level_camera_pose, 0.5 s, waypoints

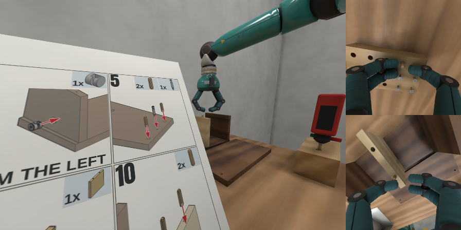R 144 54 479, 1 100 0, 100 -1 5, 17, tips 0 -18 130, 12 17 130, -12 17 130. L -393 182 181, 0 100 0, -68 0 73, 17, tips 0 17 130, 12 -16 131, -12 -16 130. Base. Camera 213, 0 14 99, 100 0 0
R536514370501600500600499505017t500500500i500500500m500500500 L402545295500600500432500573017t500500500i500500500m500500500 B500500500

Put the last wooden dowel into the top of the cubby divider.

L402546295500600500432500573008t500495500i500504500m500504500
